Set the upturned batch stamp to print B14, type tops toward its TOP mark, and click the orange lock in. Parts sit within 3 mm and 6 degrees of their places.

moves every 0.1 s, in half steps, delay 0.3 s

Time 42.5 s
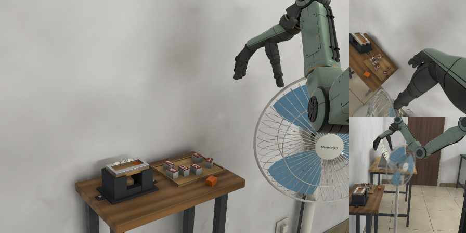C518 R563563533500600500422500562115t519487648i527625649m505626650r484626645e589562453

hold
Rm500498500
Ri497500500m500477498r500488501
Ri495500500m501448482r500451492
Ri493500499m502436455r502430465
Rm502455450r503442438
Rm502481465r503474446
Rm501496487r501495471
Rm500499492
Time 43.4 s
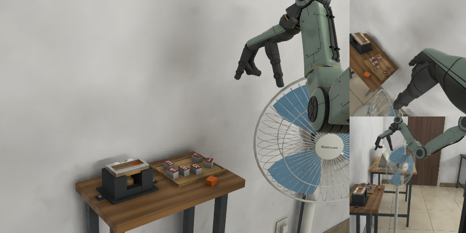C518 R563563533500600500422500562086t519487647i521622649m506562617r484562623e589562453

Ri500501500
R491506499502502499500t500503501i500497500m500500496r500500499
R480516496505504496500t500507501i500493500
R458532492508508493500t500510501i500491500
R436548488514514490500t500511500i500491500
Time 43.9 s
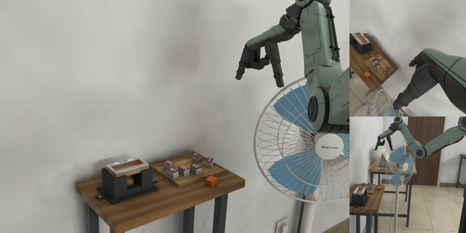C518 R563563533500600500422500562080t520487648i520621650m508553590r487548580e589562453

R424558486517518486500t500510500i500490500
R420560485516518485500t500510500i500490500
R420560485516518485500t500510500i500489500
R422560486516518485500t500511500i500490500
R425564488516516483500t500511500i500489500
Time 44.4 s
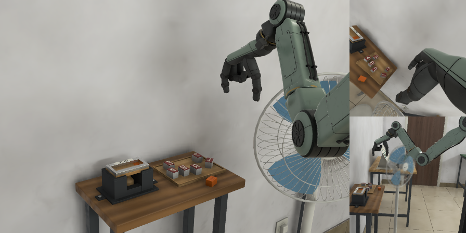C518 R548575531509599511430499571057t520502649i520605650m508553590r487548580e579572443

R425568488514516483500t500510500i500490500
R432574490512514486500t500510500i500495500
R443580491511512488500t500499500
R450586493509512489500t500511498i501486497m500500498r500500498
R452586494507512489500t499500500i500498500m500499500r500501500
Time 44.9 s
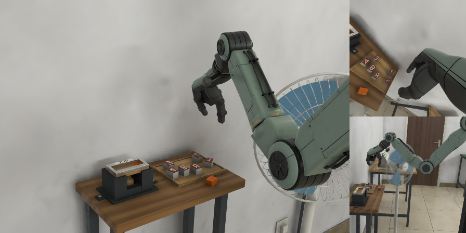C518 R528592527526594521442498582033t520519649i520589650m508553590r487548580e564582428

R451588492507510489500t500503500m500500501r500500501
R451586492509510489500t501509499i501494499m500501500r501500500
R458572494508508491500t500502500i499502500m500501500r500499500
R472550496505506494500
R485528498r500500501
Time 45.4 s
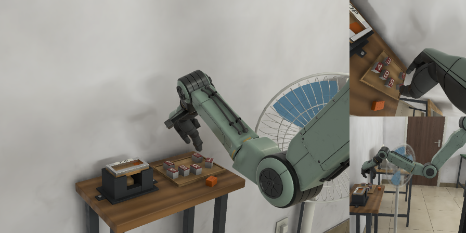C518 R515616525539589524451498587026t519524648i520585650m508552590r487549580e557586418

hold
hold
hold
R500502500
R501510502500502500500
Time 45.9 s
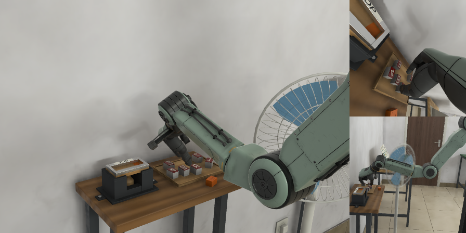C518 R510625525544586525455497589025t519526648i520586650m508553589r487548580e553585417

R503520501
R503530501500502500500
R504536501
R503528501
R502518499
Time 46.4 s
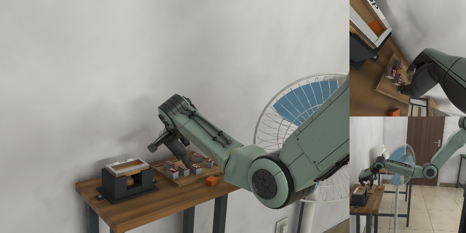C518 R510628525544587524456497590025t519526648i520586650m508553589r487548580e553585417

R500508500
hold
hold
hold
Rt500504500i500497500
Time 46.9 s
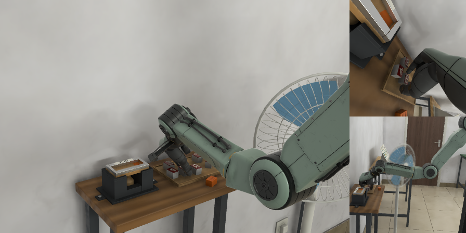C518 R510634525544587524456497590025t519526648i520586650m508553589r487548580e553585416

R500502500t500505500i500496500
Rt500505500i500496500
Rt500504500i500496500
Rt500504500i501496500
Ri501495500
R500500500500502500500i500497499r500500499
Rt501508498i501492498m500499497r500500497
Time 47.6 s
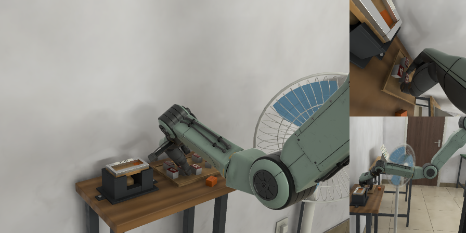C518 R510634525544587524456497590017t520531649i520583650m508553589r487548580e553585416

R499492498t501514496i501487496m500500496r500500496
R499480498500498500500t501514496i502487497r500500496
R500464492500490500500t501514496i502485496m500500496r500500496
R497452484500480500500m500500496r500500497
R497450470500462500500t501513497m500500496r500500497
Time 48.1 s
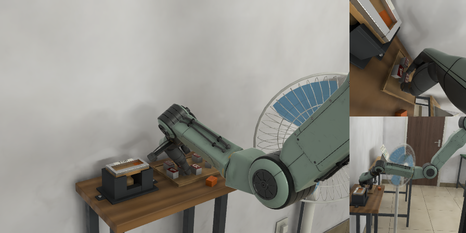C518 R510633525544587524457497590014t520533648i520580650m508553587r487548577e553585416

R495454458500446500500m500500496r500501497
R495464451500440500500
R493474452498438501500m500500497r500501497
R493494452498436501500m500500497r499501497
R493516452498434501500
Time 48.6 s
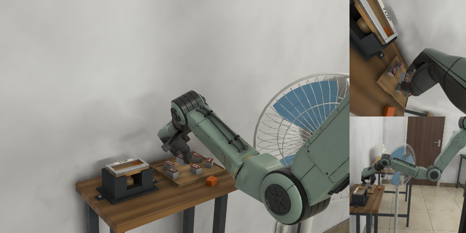C518 R509621519536586536433497575013t520534648i520580650m508553581r487549572e560591410

R493530452498434501500m500501498r499501498
R494534454498434501500
R496538453498432501500
R495542451498430501500
R494542454498432501500
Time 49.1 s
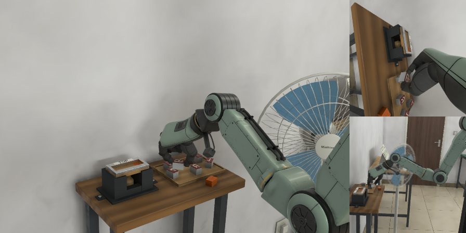C518 R506621506509586550403497523013t520534648i520580650m508553577r486550568e570596403

R495540464498446501500
R497534476498462501500
R498526488497480499500
R499516496
hold
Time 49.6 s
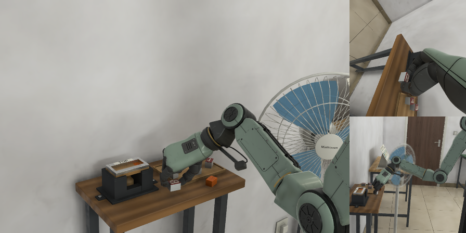C518 R503631494479586546407497463014t520534648i520580650m508554576r486551567e574596404

hold
Ri502487497r500501500
R500502500t500506499i501494499
Rt500499500i500499500r500499500
Ri500501500r500499500
hold
Rt500499500i500501500
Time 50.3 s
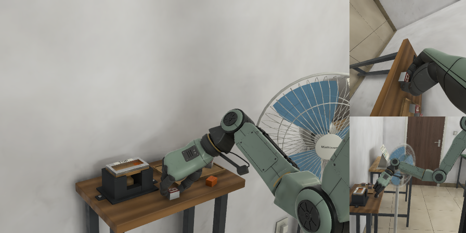C518 R503635492476587544411497455014t520534648i520580650m508554576r486552567e574595405

Ri500501500
Rt500496500i499504500
Ri500504500
R500492500t500496500m500499504r500499504
R500482500500502500500t500497500i500501500m500498508r501499506
R500472500496514499500m500498509r500500508
R499470498491526497500m500500507r500499507
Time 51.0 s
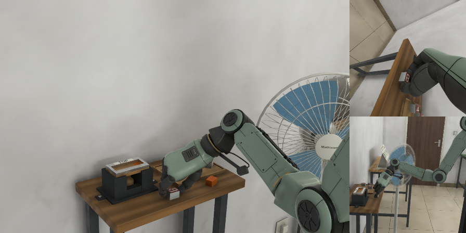C518 R503636492476587544411497455021t520529648i520585650m508554576r486551567e574595405

R497480499484542495500m500501505r500499506
R497490499479556494500m500500503
R497496499476562497500m500500503
R499496498477562501500
R501496497478562503500
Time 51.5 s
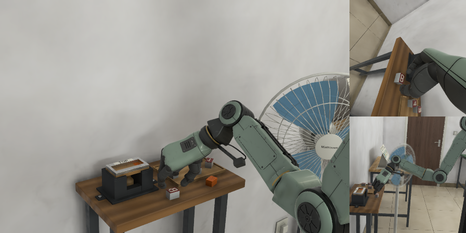C518 R503630491486590541404497474024t519526648i520586650m508552587r486549578e573596404

R501496497477564507500
R502498499478564509500
R502498499479564513500
R504496499479566515500
R505498496482566516500
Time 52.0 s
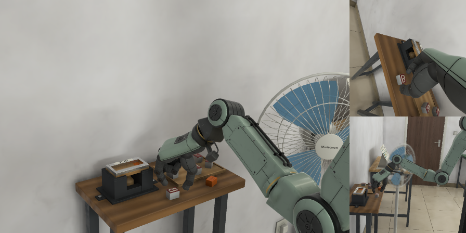C518 R504629490504598521406497533024t519526648i520586650m508552589r486549579e571597400

R505498496485566519500
R507498496488566523500
R507498496490564522500
R506500494493564523500
R506500494495562525500
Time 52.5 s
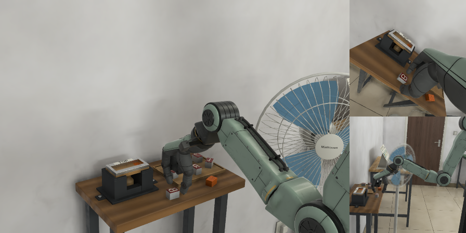C518 R505629489496600501444497583024t519526648i520586650m508552589r486549579e571598396

R506500494499560523500
R506500492501560523500
R505500490503558522500
R505500490507558521500
R503500491508558520500
